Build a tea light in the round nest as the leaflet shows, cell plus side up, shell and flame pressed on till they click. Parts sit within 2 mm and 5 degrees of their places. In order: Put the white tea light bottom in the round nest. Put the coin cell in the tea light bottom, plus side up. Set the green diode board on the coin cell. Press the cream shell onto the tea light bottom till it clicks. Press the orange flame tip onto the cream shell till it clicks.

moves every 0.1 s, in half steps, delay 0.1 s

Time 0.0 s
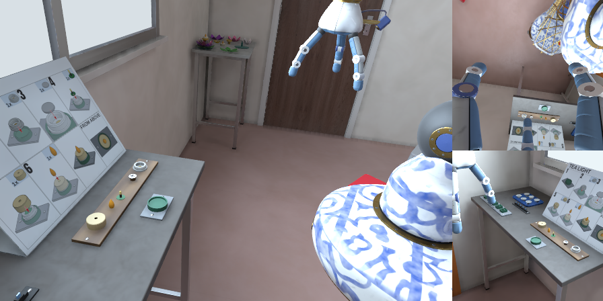C529 R561542432500600500451500413142t500418647i571541647m429541647e600463363

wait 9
R496500500
R476506500t500506500i495497500m505497500
R450512502500502500500t500512500i490494500m510494500
R420520503t500511500i490494500m510494500
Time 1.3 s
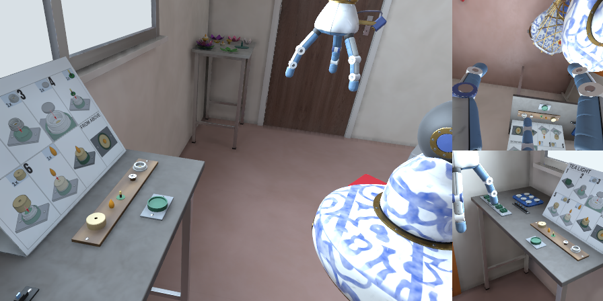C529 R558543432500600500451500413140t500422647i568539647m432539647e599463364

R402526502500504500500t500509499i491495499m509495499
R394532503t500506500i491495500m509495500
R396534503500504502500t500505500i490495500m510495500
R396536503t500506500i490494500m510494500
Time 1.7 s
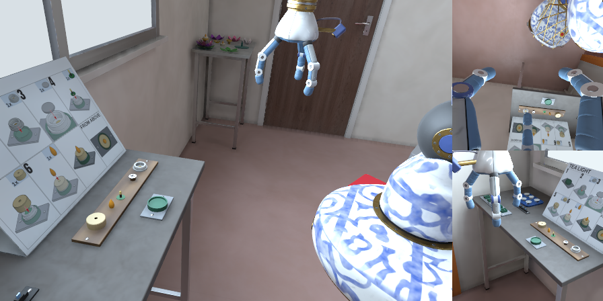C529 R537549433501600499449500414113t500434647i555532647m445532647e589463373

R396538503500504502500t500507500i490494500m510494500
R396542503502504502500t500508500i490494500m510494500
R398544503502504502500t500508500i490494499m510494499
R398546503500504502500t500508500i490494495m510494495
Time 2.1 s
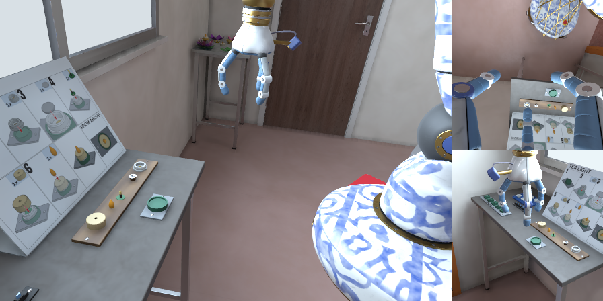C529 R514558433501600500446500416088t500443647i543525647m457525647e574467383

R400550504500504502500t500508500i490494491m510494491
R404552504502504502500t500508500i489494487m511494487
R404554502502504504500t500511496i496498494m504498494
R406558502t500512492i497498495m503498495
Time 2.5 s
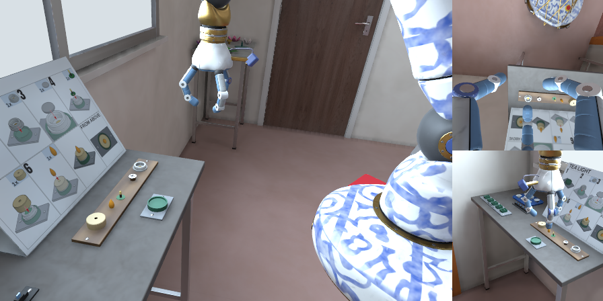C529 R493569434501600500444500417060t500453647i529517636m471517636e557476392

R408560504500504502500t500512489i498499498m502499498
R408564504t500512491i497498498m503498498
R412568503502502502500t500515495i485491491m515491491
R416572503502504502500t500498500i500500499m500500499
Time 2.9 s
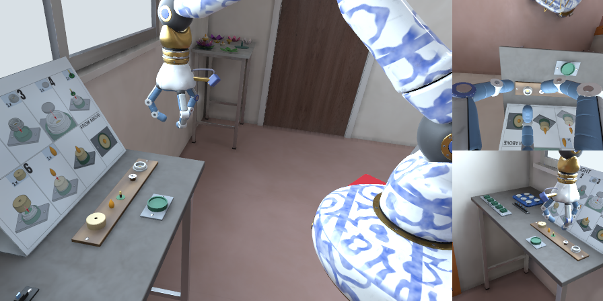C529 R473582435501600499442500419045t500469635i526515633m474515633e541491398

R418576503t500497498i503502501m497502501
R424580504
R436578503502502504500
R454560502
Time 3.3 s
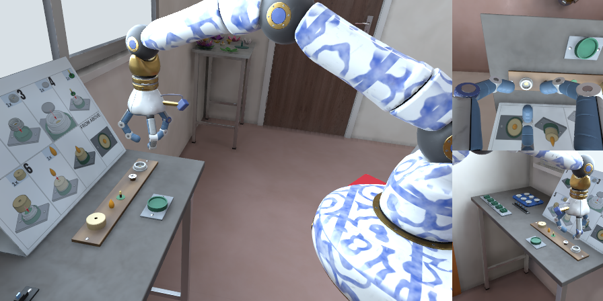C529 R456599435501600499440500420045t500469633i526515632m474515632e527512401

R472540502
R486518503500500502500
hold
R500500500
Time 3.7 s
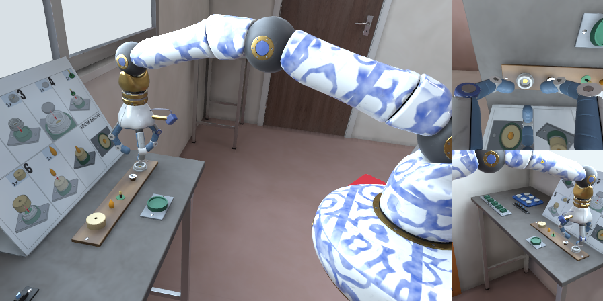C529 R450607436500600500440500420046t500469633i527516633m473515633e522525401

hold
R500504502
R500528506
R501554510
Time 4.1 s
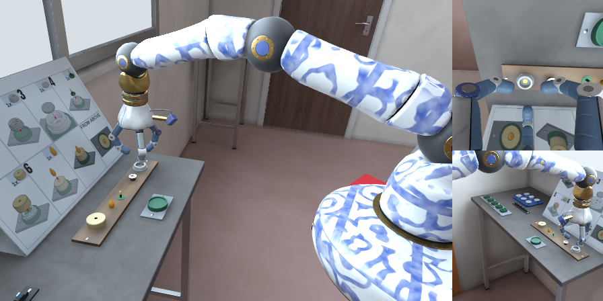C529 R451609436500600500440500420046t500469633i527516633m473515633e522527402

R501554508
R500538504
R500520500
hold
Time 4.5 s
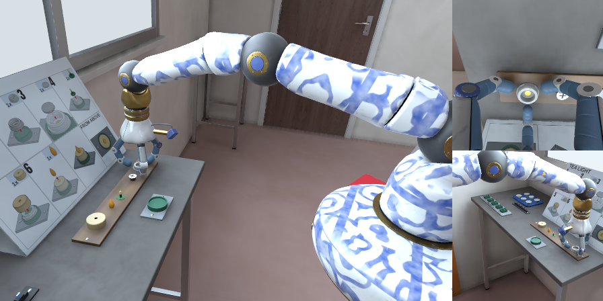C529 R450618437500600500439500420046t500469633i527516633m473515633e521533403

hold
hold
Rt500505500i495497500m505497500
Rt500510500i490494500m510494500
Rt500510500i490494500m510494500
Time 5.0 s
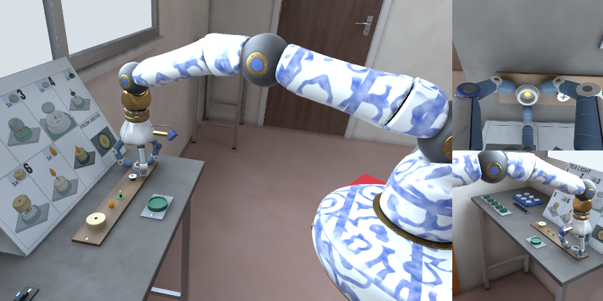C529 R450618437500600500439500420041t500471633i525514633m475514633e521533403

Rt500512500i490494500m511494500
Rt500500499i499499498m502499498
Rt500501497i496497496m504497496
R502492498t500501496m504497495
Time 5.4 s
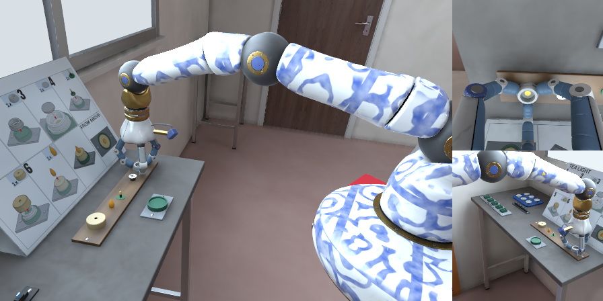C529 R450617437500600500439500420031t500476634i520512634m480512634e521532403

R502464496i495497497
R510448475t500504498i495497497m505497497
R523448440
R537458413t500505497i493496496m506496496
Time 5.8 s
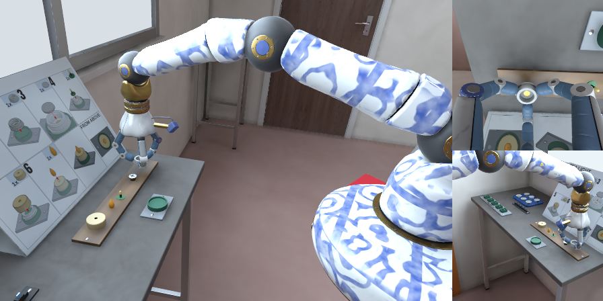C529 R453609431500600500440500420031t500475632i520511632m480511632e523519399

R542476400
R542492398
R540504400
R535508417
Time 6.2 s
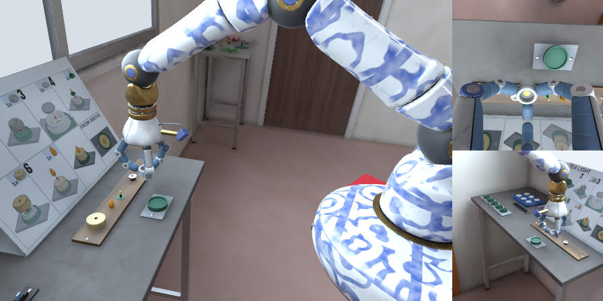C529 R460606412499600501440500420031t500475632i520511632m480511632e527504391

R523510442e505478467
R513508469e500492480
R505504488
hold
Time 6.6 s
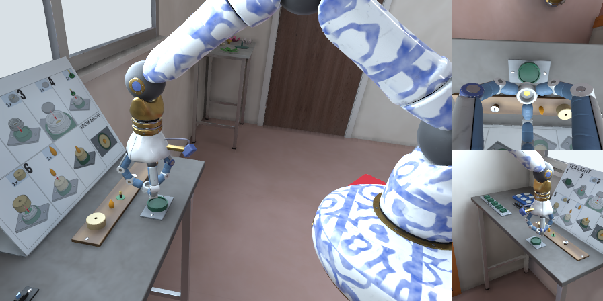C529 R465608401500600500440500420031t500475632i520511632m480511632e529498384

hold
R500500500
R508508497
R522522494
R526530494
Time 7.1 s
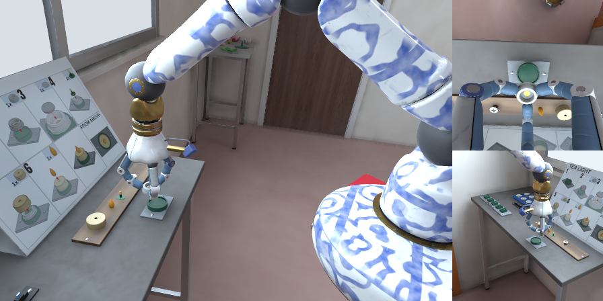C529 R466610400500600500440500420031t500475632i520511632m480511632e529498384

R516532497
R506528500
R502520500
R500510500
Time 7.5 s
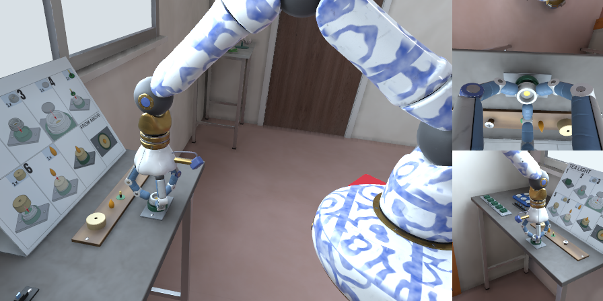C529 R469616399500600500440500420031t500475632i520511632m480511632e528499384

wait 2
Rt500504498i495497497m504497497
Rt500501499i498499499m501499499
Rt500499500i501500500m499500500
Rt500498500i501501500m499501500
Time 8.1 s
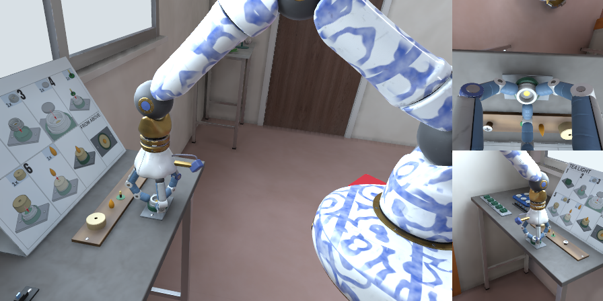C529 R469617399500600500440500420032t500474632i520511632m480511632e527500384

Rt500498500i502501500m498501500
Rt500498500i503502500m497502500
Rm498501500
Rt500499500
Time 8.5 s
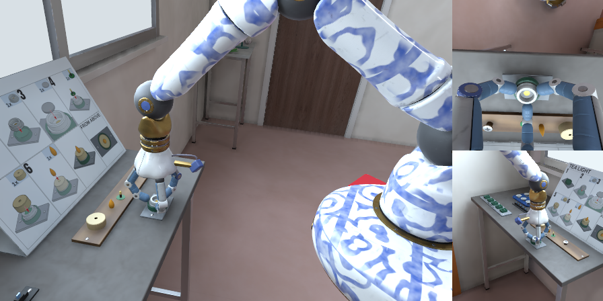C529 R469617399500600500440500420036t500472632i522512632m478512632e527500384

R500498500i502501501
R498482502
R493464509m499501500
R476456528t500501500
R458458550
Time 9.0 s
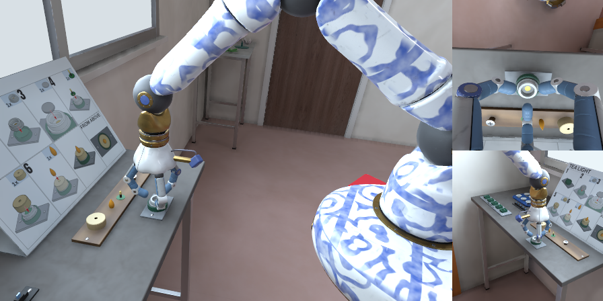C529 R468613400500600500440500420038t500472632i524513633m477513632e529499384

R445472563m499501501
R441488567
R443502567
R447510561
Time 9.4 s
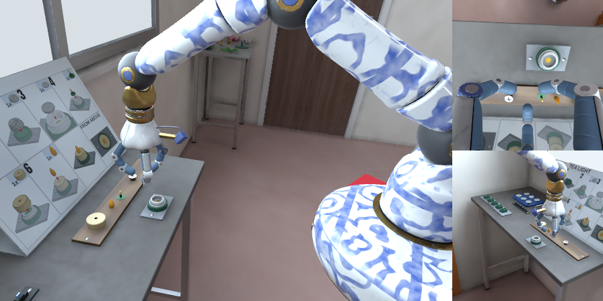C529 R457606413501600500440500420039t500473632i524513633m476514633e525506390

R462512545
R476510526
R489504511
hold
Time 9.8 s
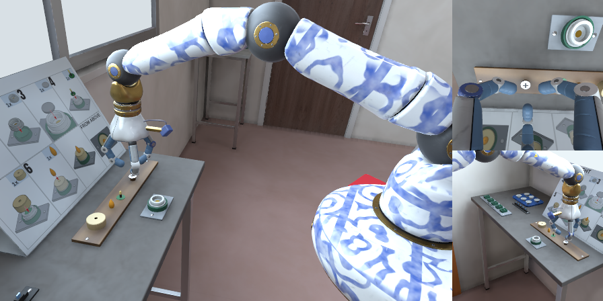C529 R449609423501600500440500420039t500473632i524513633m476514633e521520395

R500500500
hold
R500504500
R502522502
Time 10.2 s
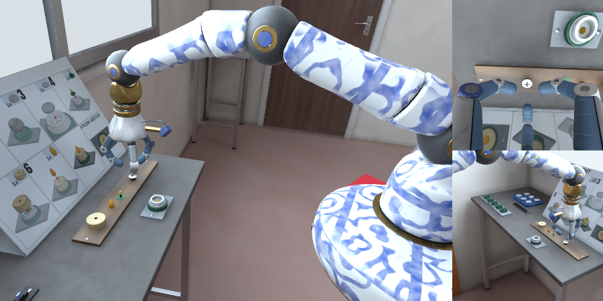C529 R449609423500600500440500420039t500473632i524513633m476514633e521521395

R504542502
R502544502
R500530500
R500516500
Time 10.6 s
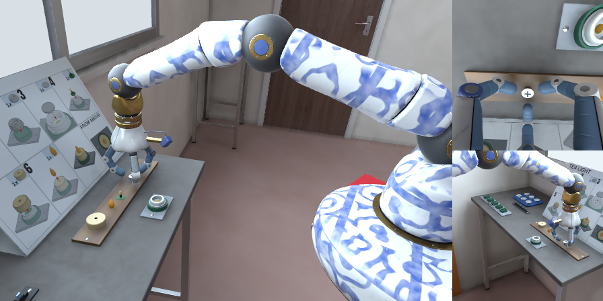C529 R449617423500600500440500420039t500473632i524513633m476514633e520524396

hold
hold
hold
Rt500505501i496498500m505497500
hold
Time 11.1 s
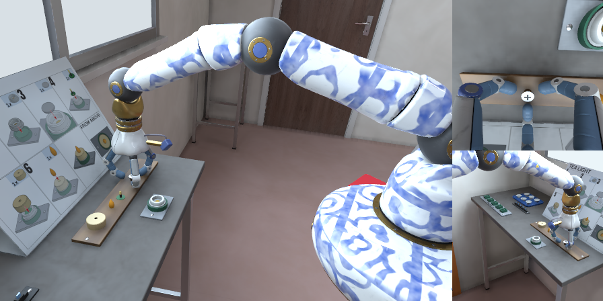C529 R449618423500600500440500420037t500474632i523513633m477513633e519525396

Rt500504500i495498500
Rt500503500i495498500m505497500
Rt500503500i496498500m505497500
Rt500503500i496497500m505497500
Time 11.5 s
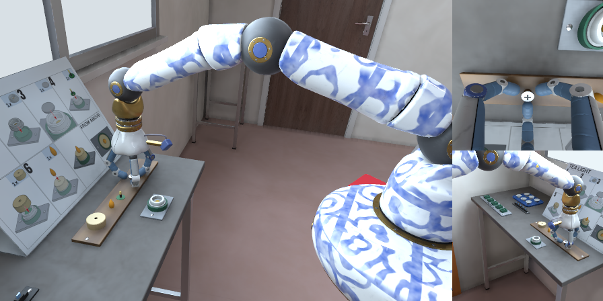C529 R449618423500600500440500420025t500479633i518511633m483510633e519525396

Rt500504500i496497500m505497500
Rt500504500i496497500m505497500
Rt500504500i495497500m505497500
Rt500500499i498499499m502499498
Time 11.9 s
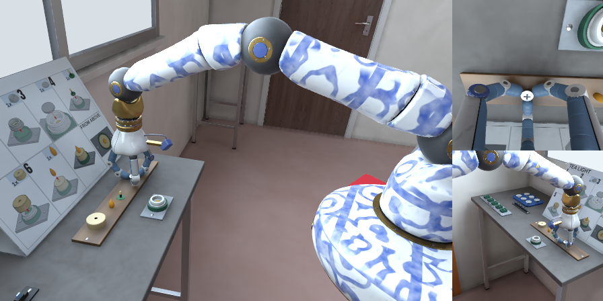C529 R449618423500600500440500420016t500482633i514508633m487507634e519525396

Rt500502498i496498497m504498496
Rt500504496i493496494m507496494
R500490500t500505497
R500470500
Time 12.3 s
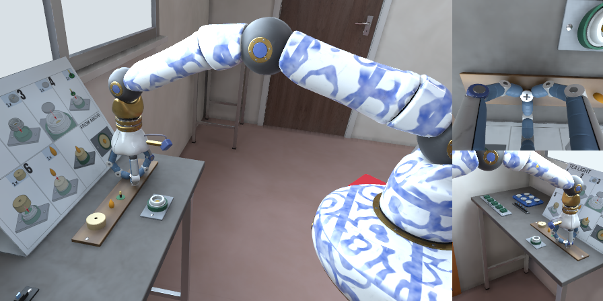C529 R449618423500600500440500420013t500483632i513507632m489506631e519525396

R511452489t500504499i495497497m506497497
R527442468i497498499m504498498
R542450446i497499500m503498499
R553470433t500503499i497499500m503498499
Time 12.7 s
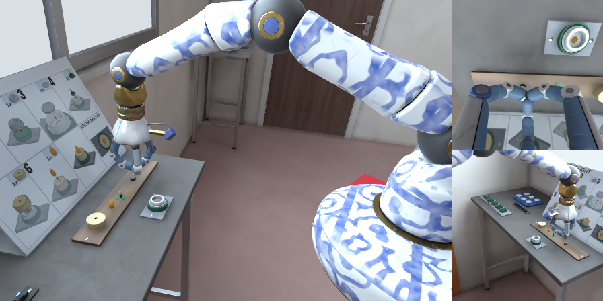C529 R454607417500600500440500420003t500487630i507504629m494504629e524510392

R554490431i497498499m504498498e527430460
R554502431t500504499i496498499m505497498e523444460
R544508444i496498498
R529510463i497499499m504497498
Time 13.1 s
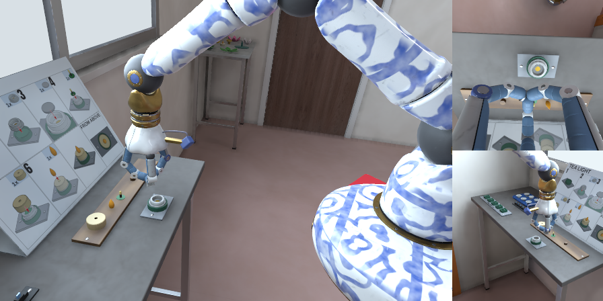C529 R465607403500600501440500420002t500488631i507503630m494504631e529497384

R516508481
Rt500504498i496498498m505497497
hold
Ri495498498m505496497
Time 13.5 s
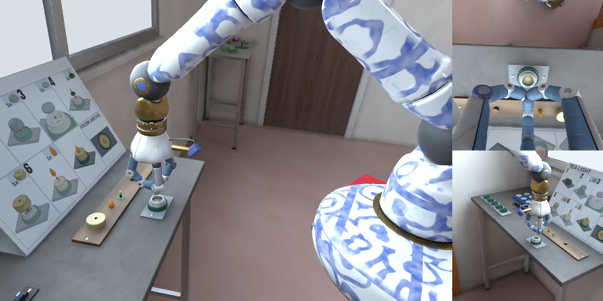C529 R467608400500600500440500420001t500488632i507503630m494504631e530496383

Rt500505497
R497500508500496498500t500503498i497499499m504497498
R490500523504492498500i497499498
R481500540508486495500
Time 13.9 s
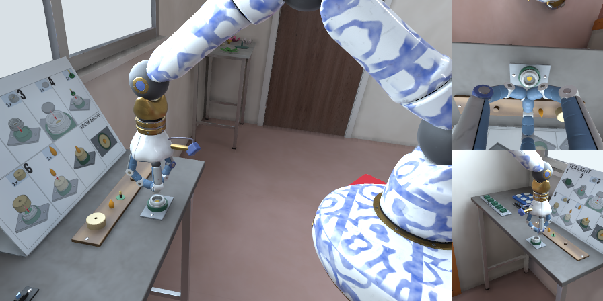C529 R466608402501600501441501419001t500488632i507503631m494504632e530497384

R474502554509478491500t500504498i496499498
R471504563513474489500m505496497
R469508565515472489500t500505497i495498497m505496496
R469510563515472489500m506496495
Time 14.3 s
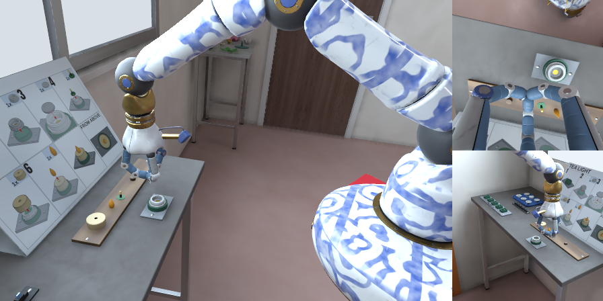C529 R461608414507599509456511411001t500489632i507503631m495504632e525505387

R469512565515470489500i494497496m506495495
R471516561513472491500
R475520556513474491500
R478522546511480493500
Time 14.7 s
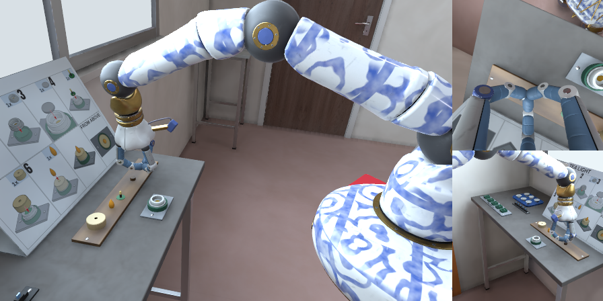C529 R455612429513597522479524405001t500489632i507503631m495504632e518522391

R485520531508488495500
R493512517504492500500
R497506506t500504498i496499498m504497497
hold
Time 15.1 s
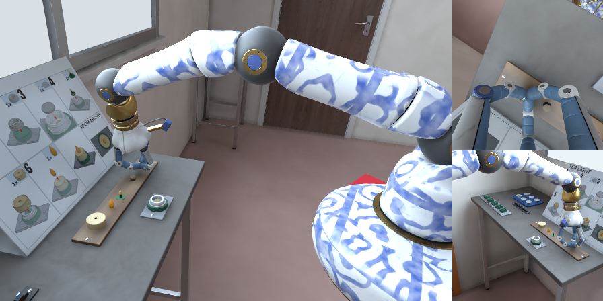C529 R452615434513596526486527405001t500489632i507503631m495504632e517529392

R500500500
hold
R500500500
R500504500
